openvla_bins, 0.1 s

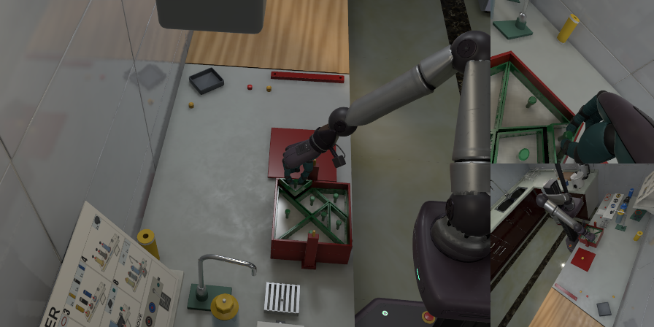R 143 47 1587, 1 65 76, -99 8 -6, 3, tips 15 34 124, 16 59 126, 7 44 63, -10 42 56, -22 41 51. Base. Camera 1363, 0 -65 -76

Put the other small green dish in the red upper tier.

128 129 130 128 128 128 0 128 128 128 128 128 128 128 128 128 128 128 128 128 128 128 128 128 128
